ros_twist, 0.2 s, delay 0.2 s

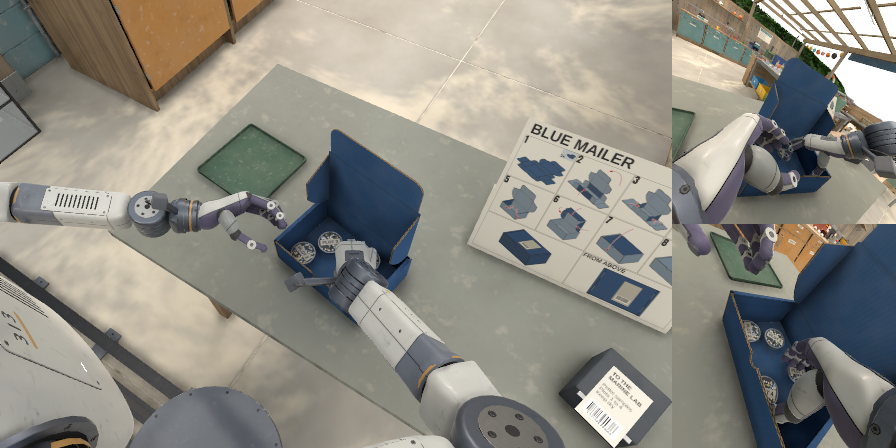R 510 -74 835, 0 2 -100, 75 66 1, 70, tips 15 5 124, 21 89 125, 4 89 125, -13 90 121, -27 92 108. L 446 59 938, 14 -93 -34, -99 -10 -14, 44, tips 15 -18 124, 21 -76 125, 4 -76 125, -12 -77 121, -27 -79 109. Base. Camera 227 -311 1656, 38 35 -86, 67 -74 -1

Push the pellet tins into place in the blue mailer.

right_twist: {linear: {x: -0.026, y: -0.010, z: 0.002}, angular: {x: 0.01, y: 0.00, z: 0.73}}
right_gripper: {position: 0.070}
right_thumb: {thumb_x: 0.000, thumb_y: 0.000, thumb_z: 0.000}
right_index: {index_x: 0.000, index_y: 0.000, index_z: 0.000}
right_middle: {middle_x: 0.000, middle_y: 0.000, middle_z: 0.000}
right_ring: {ring_x: 0.000, ring_y: 0.000, ring_z: 0.000}
right_little: {little_x: 0.000, little_y: 0.000, little_z: 0.000}
left_twist: {linear: {x: -0.009, y: 0.012, z: 0.068}, angular: {x: 0.02, y: -0.41, z: -0.58}}
left_gripper: {position: 0.043}
left_thumb: {thumb_x: 0.000, thumb_y: 0.000, thumb_z: 0.000}
left_index: {index_x: 0.000, index_y: 0.000, index_z: 0.000}
left_middle: {middle_x: 0.000, middle_y: 0.000, middle_z: 0.000}
left_ring: {ring_x: 0.000, ring_y: 0.000, ring_z: 0.000}
left_little: {little_x: 0.000, little_y: 0.000, little_z: 0.000}
cmd_vel: {linear: {x: 0.000, y: 0.000}, angular: {z: 0.00}}
